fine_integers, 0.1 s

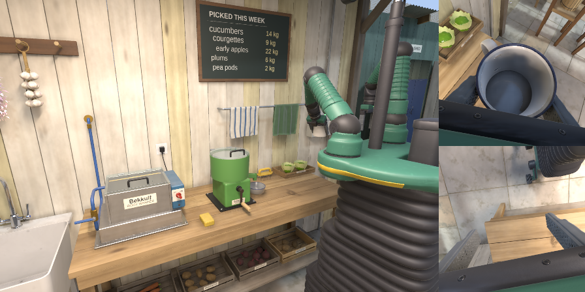R 285 -439 1398, 0 0 -100, 0 100 0, 110. L 490 -279 1357, 14 -62 -77, -98 -22 0, 81. Base. Camera -424 1048 1643, 84 -49 -25, -51 -86 -2
28504,-43866,139782,-5,-31382,-62,11000,49038,-27914,135655,20361,-16346,7410,8088,0,0,0

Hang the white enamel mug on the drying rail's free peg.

28440,-43540,139938,3,-31391,-25,11000,48896,-27627,135807,20344,-16331,7420,7091,-791,2299,-307
